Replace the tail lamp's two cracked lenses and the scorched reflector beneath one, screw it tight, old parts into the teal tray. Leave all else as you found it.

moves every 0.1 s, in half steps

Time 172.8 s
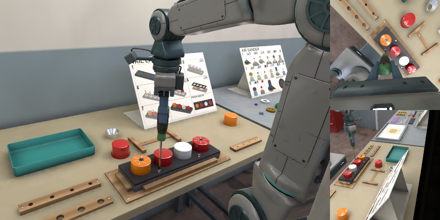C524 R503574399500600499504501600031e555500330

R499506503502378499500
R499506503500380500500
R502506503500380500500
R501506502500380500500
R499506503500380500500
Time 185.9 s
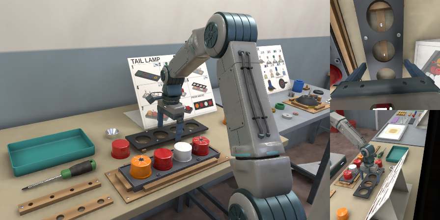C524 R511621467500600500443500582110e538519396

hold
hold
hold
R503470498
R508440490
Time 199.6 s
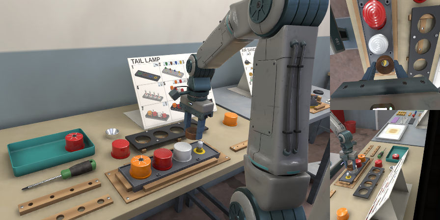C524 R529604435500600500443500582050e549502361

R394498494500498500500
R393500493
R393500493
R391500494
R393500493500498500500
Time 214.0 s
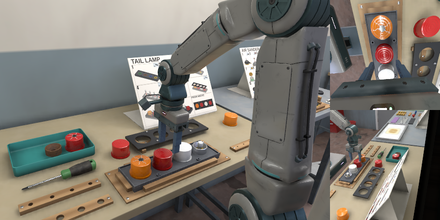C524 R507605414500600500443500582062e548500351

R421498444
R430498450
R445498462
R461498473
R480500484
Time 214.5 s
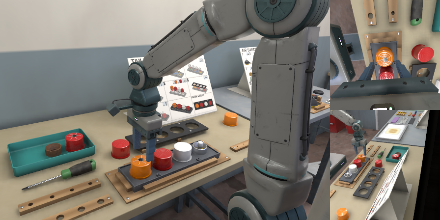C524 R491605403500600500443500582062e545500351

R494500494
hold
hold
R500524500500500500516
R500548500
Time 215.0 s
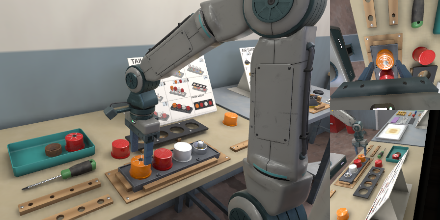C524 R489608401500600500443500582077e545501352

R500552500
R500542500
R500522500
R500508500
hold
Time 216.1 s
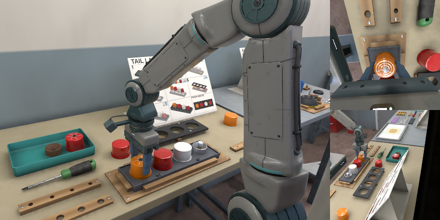C524 R489615401500600500443500582057e542502357

R500500500500500500490
hold
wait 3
R500478500
R498452501
R485434503
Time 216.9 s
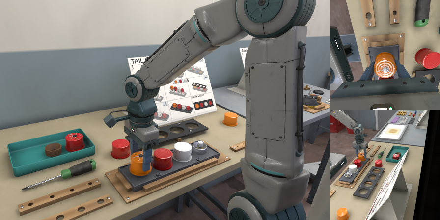C524 R489610401500600500443500582057e543501354

R464432507
R432454513500500500500
R408482519
R393500522500502500500
R390502521
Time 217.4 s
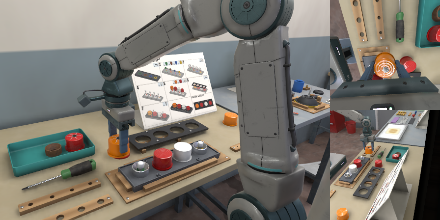C524 R469601405501600500443501582057e536504363

R392500520
R393500522501502502500
R394504521
R394508521
R394512521
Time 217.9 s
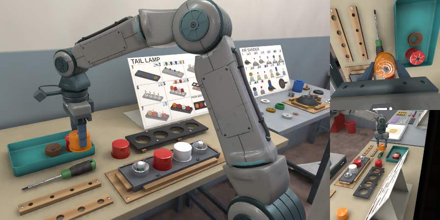C524 R443601410501600500444500583057e517515378

R393514519501502502500
R393516519
R396516519
R403516520
R411512517501502502500
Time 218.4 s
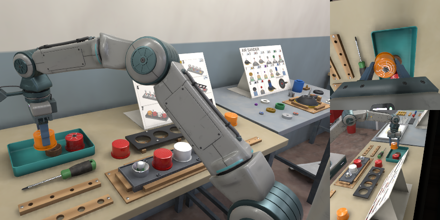C524 R415605416501600500445500583057e494536385

R430510514
R452508510
R475502506
hold
hold
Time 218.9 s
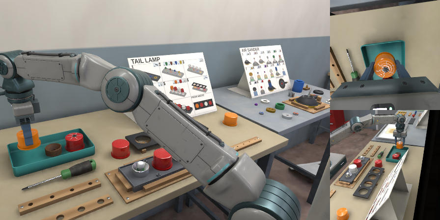C524 R401607419500600500445500584057e483550385

R500500500
hold
R500504500
R500524500
R500548500
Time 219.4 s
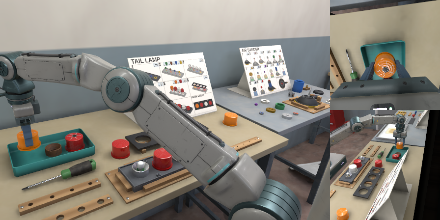C524 R401609418500600501445499584057e483550385

R500550500
R500538500
R500526500
R500520500
R500510500
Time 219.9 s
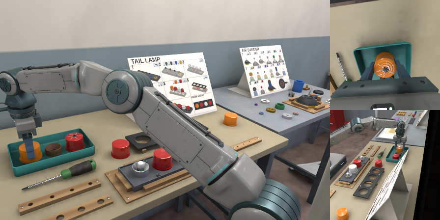C524 R401619418500600500445500584057e482551386

hold
hold
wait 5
R500498500500500500512
hold
hold
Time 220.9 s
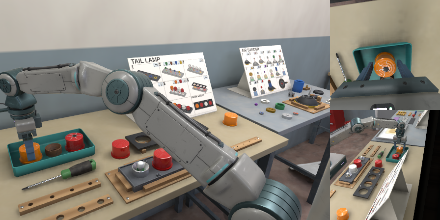C524 R400619418500600501445499584069e482552386

hold
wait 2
R508468502
R521436503
R554436510
R583458518
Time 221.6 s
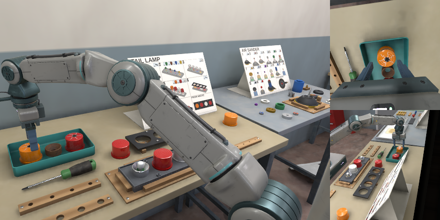C524 R406610419500600501445499584069e488544386

R601472523499498498500
R605480523
R604490521
R604494521498498501500
R605498523
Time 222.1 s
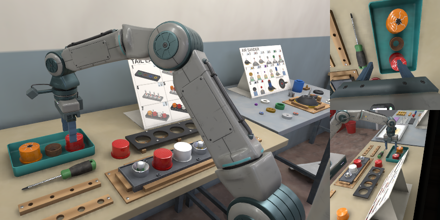C524 R434605425499600500444499583069e510524387

R605500523499498498500
R604500521
R604500521
R597500521
R584506520
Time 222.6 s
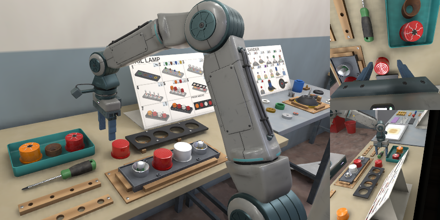C524 R461605431500600500443500582069e527513383

R556520514500498500500
R528528506
R508522502
hold
hold
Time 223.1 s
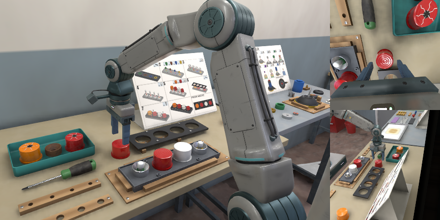C524 R469610433499600500443500582069e531512383

hold
R499524498500500500509
R501546497
R500552500
R500542500
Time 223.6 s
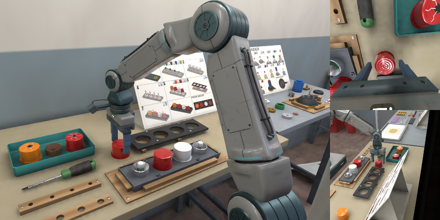C524 R469619433500600500443500582078e529514385

R499524498
hold
hold
hold
R501500502499500498460
R500500500499500498460
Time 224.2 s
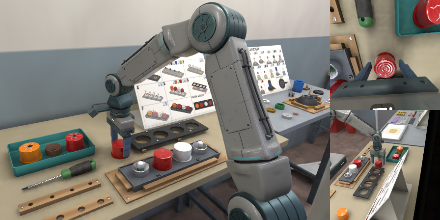C524 R469621432500600500443500582078e528515386

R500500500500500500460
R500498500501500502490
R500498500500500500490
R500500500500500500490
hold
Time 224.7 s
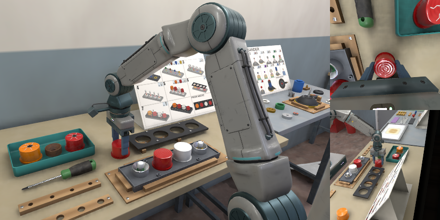C524 R469621432500600500443500582057e528515386

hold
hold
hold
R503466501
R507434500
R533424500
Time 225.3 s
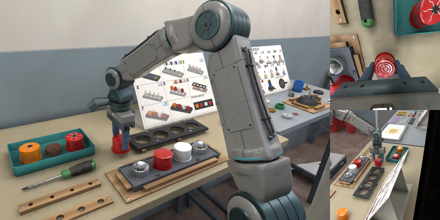C524 R470614433500600500443500582058e530513384

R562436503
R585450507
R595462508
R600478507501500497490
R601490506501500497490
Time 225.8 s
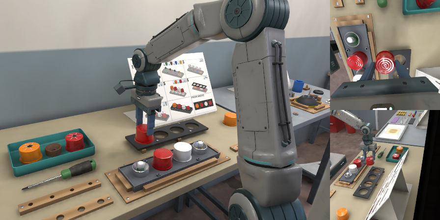C524 R492602434500600500443499582057e542505372

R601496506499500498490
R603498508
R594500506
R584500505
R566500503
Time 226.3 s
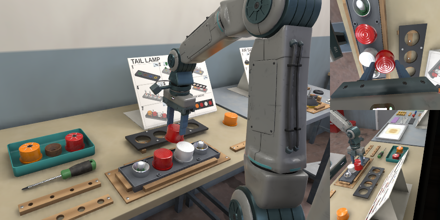C524 R517601436499600501443499582057e549502363

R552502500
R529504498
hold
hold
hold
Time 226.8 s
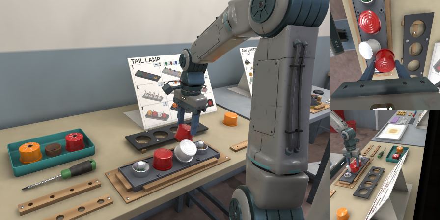C524 R524601436500600501443499582057e551502362

R497504502
R494504509
R491504513
R491500515
R491498515
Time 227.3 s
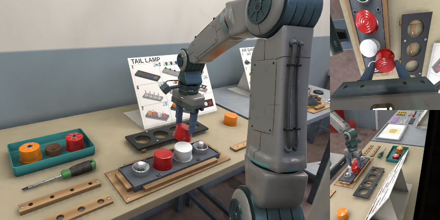C524 R522601439500600500443500582057e550503365

R493498514502500499500
R493494512506500494500
R494490509510500486500
R494486506514500481500
R497484502516500478500
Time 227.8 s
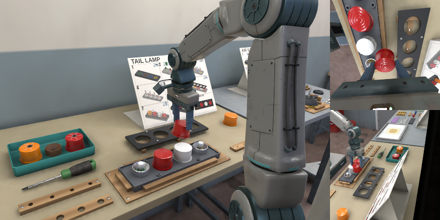C524 R521599442511599508443500582057e548503365

R499484498518500476500
R500484500516500478500
hold
R498496501502500496500
hold
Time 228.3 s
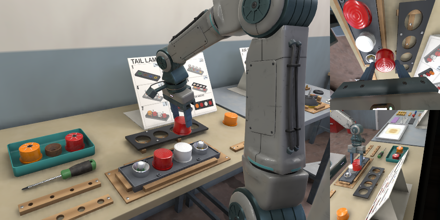C524 R521596442524596517443500582057e547502363

R500500500
hold
hold
hold
R502502499
hold
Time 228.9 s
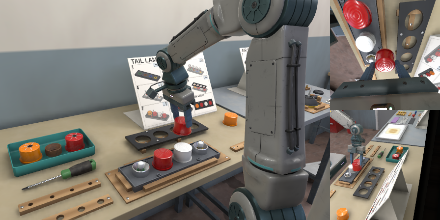C524 R521597442524596517443500582057e547502363

hold
hold
R528502489
R556504476
R570504469
R564508470
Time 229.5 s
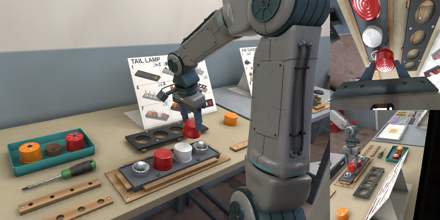C524 R531598437523596517443499582057e549501356

R545522481499500498500
R524534489
R508536497
R502528499
R499520498
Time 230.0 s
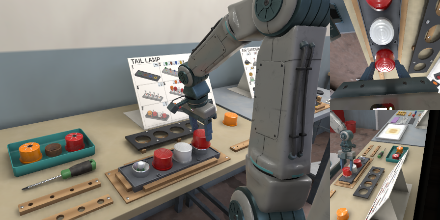C524 R537605435524596517443500582057e550501356

R498514501
hold
R500502500
hold
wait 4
R500498500
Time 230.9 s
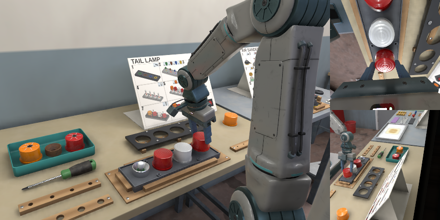C524 R537607435524596517443500582057e550501357

hold
hold
hold
R500508500
R500518500
R500520500
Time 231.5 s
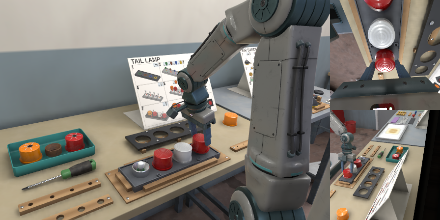C524 R537609435524596517443500582057e549501358

R500516500
R500512500
R500510500
R500506500
hold
hold
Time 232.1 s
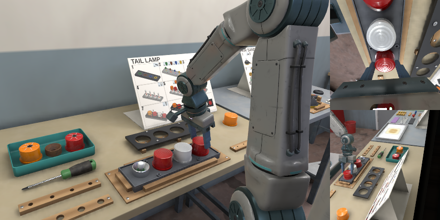C524 R537612435524596517443500582057e549502360

R500502500500500500512
R500500500
hold
hold
hold
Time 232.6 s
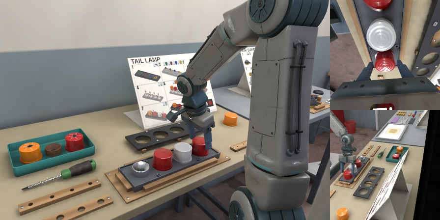C524 R537612435524596517443500582069e549502360

hold
R486476490495502508500
R468456476491502515500
R449464461484500522500
R436484453480498527500
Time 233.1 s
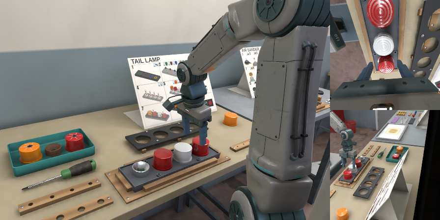C524 R529605429512599508443500582069e550501355

R441496460483500525500
R456498469487500520500
R476500482490500511500
hold
hold
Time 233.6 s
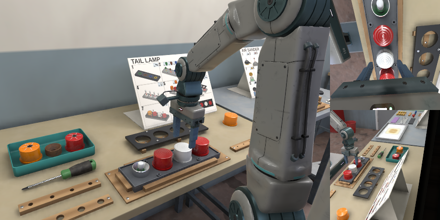C524 R521604423500600500443500582069e550500353

hold
R500524500500500500509
R500548500
R498552501
R500540500
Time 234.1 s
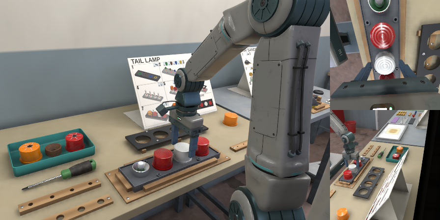C524 R521613423500600500443500582078e549501358

R500522500
hold
hold
R502500499
R502500499501500502460
R500500500501500502460
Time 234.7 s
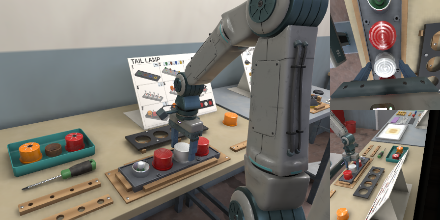C524 R521615423500600500443500582070e549502360

R500500500500500500460
R500500500499500498490
R500500500500500500490
R500500500500500500490
hold
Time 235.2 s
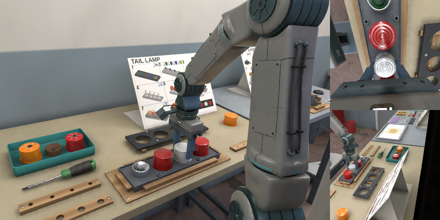C524 R521615423500600500443500582057e549502360

hold
hold
hold
R500480500
R500458500
R499438498
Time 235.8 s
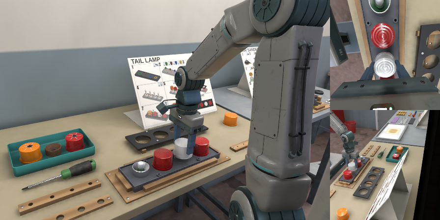C524 R521611423500600500443500582057e549501357

R496428493
R487446473
R477470453
R476488451
R480496461
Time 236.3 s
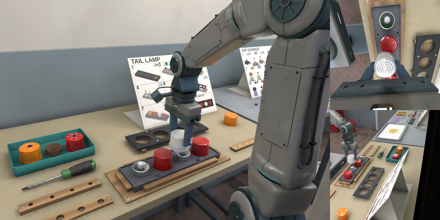C524 R517599415500600501443500582057e551500345

R489500479
hold
hold
hold
R515504531
R530512557
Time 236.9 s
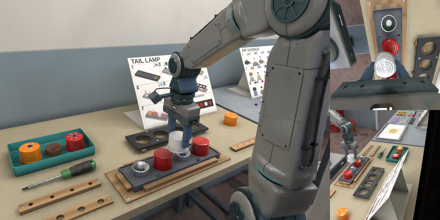C524 R516599415500600500443500582057e551500345

R530526557
R518536536
R508538516
R503534505
R500526500
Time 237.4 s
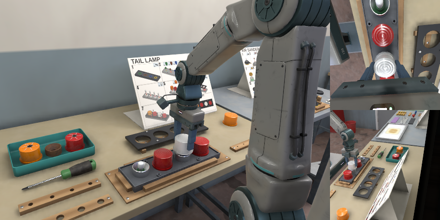C524 R521608423500600500443500582057e550501356

R500518500501498502500
hold
R500502500500500500500
hold
hold
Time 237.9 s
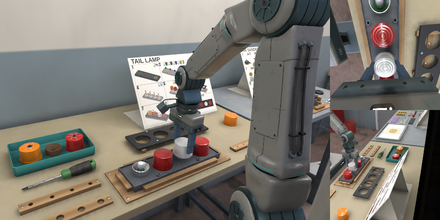C524 R521610423500600500443499582057e549501357

R500512500
R500524500
R500524500
R500516500
R500510500
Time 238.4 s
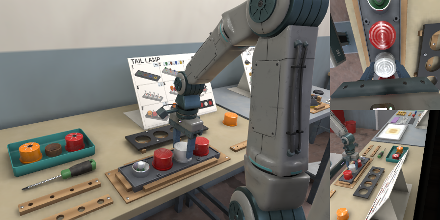C524 R521615423500600500443500582057e549502360

hold
hold
R500500500500500500512
hold
hold
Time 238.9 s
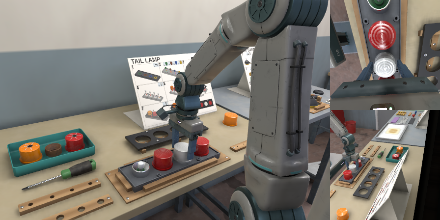C524 R521615423500600500443499582069e549502360

hold
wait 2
R505466504
R513440516
R532450542500504500500
R550478570
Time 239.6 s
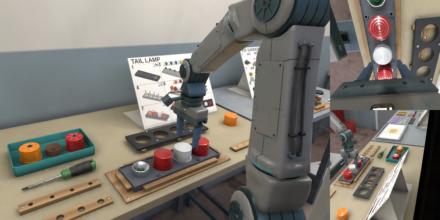C524 R525606430500600500444499583069e550501357

R561494584500504500500e515512557
R563498583500506500500
R563500583500506500500
R560500582500506500500
R560500582
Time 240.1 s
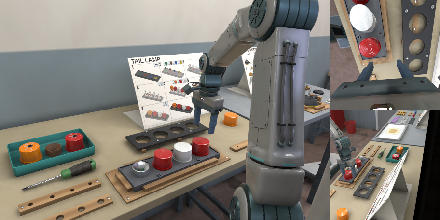C524 R542605452499600500448500585069e554505374

R560500582502504499500
R561500584502506499500
R561500584500506500500
R563500583500506500500
R560500582502506499500
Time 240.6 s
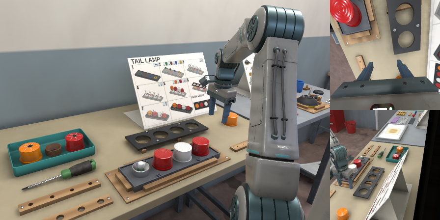C524 R559605475499600500452500588069e560514391

R560498582502504499500
R560498582502504499500
R561500584502506499500
R560502582500506500500
R555504574500504500500
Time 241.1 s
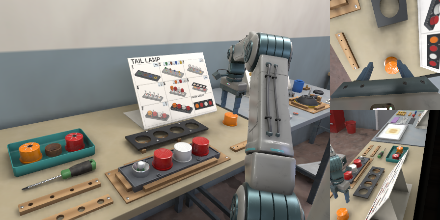C524 R575605497499600499456500590069e567530409

R548508564502504499500
R532518542
R513528520
R503520508
hold
